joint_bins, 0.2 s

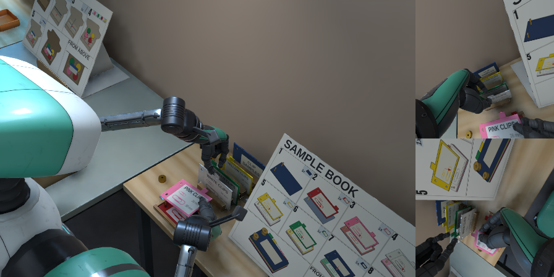R joints 8 10 -30 119 12 -66 145, 485 27 84, 55 82 -17, 24 -35 -91, 0, tips 15 39 124, 21 51 126, 4 51 125, -12 48 122, -27 49 109. L joints 55 31 -50 103 32 -81 57, 565 73 125, -2 -17 -98, -100 -5 3, 7, tips 15 -31 125, 15 -63 126, 7 -44 74, -10 -40 66, -21 -39 59. Torso joints 221. Base. Camera -54 -510 1000, 52 52 -68, 73 -68 4

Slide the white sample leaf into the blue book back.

132 123 130 126 133 109 132 0 128 128 128 128 128 128 128 128 128 128 128 128 128 128 128 120 132 124 137 107 138 138 18 128 128 128 128 128 128 128 128 128 128 128 128 128 128 128 128 128 128 128
